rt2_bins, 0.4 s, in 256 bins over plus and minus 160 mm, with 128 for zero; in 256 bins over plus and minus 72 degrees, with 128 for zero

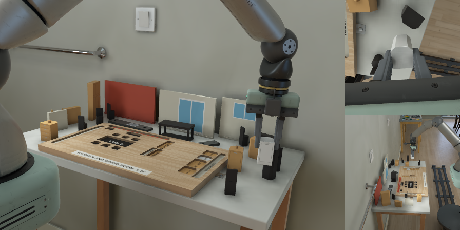R 522 -330 109, 0 0 -100, 30 -95 0, 31. Base. Camera -236 -490 360, 85 46 -25, 49 -87 5

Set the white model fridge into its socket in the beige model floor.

0 140 172 161 128 128 60 209 128 128 128
